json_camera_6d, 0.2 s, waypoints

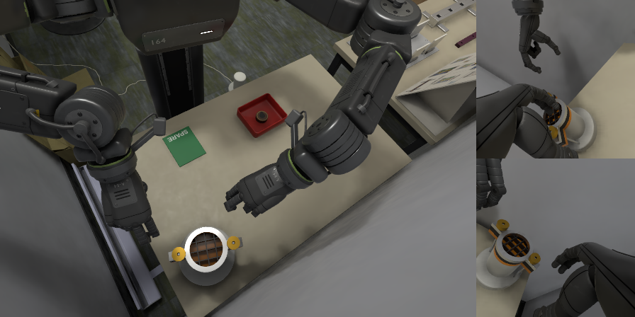R -163 99 468, -10 41 90, 32 87 -36, 60, tips 12 3 104, 20 76 106, 5 75 105, -8 34 55, -18 33 50. L 22 72 501, -11 41 90, 91 -33 27, 61, tips 13 -2 105, 20 -76 105, 6 -76 105, -9 -34 55, -18 -33 50. Base. Camera 722, 10 -42 -90
{"right": {"position": [-0.163, 0.099, 0.468], "rotation": [0.941, -0.254, 0.223, 0.322, 0.874, -0.363], "gripper": 0.060, "thumb": [0.012, 0.003, 0.104], "index": [0.020, 0.076, 0.106], "middle": [0.005, 0.075, 0.105], "ring": [-0.008, 0.034, 0.055], "little": [-0.018, 0.033, 0.050]}, "left": {"position": [0.022, 0.072, 0.501], "rotation": [-0.410, -0.847, 0.337, 0.905, -0.332, 0.266], "gripper": 0.061, "thumb": [0.013, -0.002, 0.105], "index": [0.020, -0.076, 0.105], "middle": [0.006, -0.076, 0.105], "ring": [-0.009, -0.034, 0.055], "little": [-0.018, -0.033, 0.050]}, "base": [0.000, 0.000, 0.000]}

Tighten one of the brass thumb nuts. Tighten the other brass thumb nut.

{"done": true}
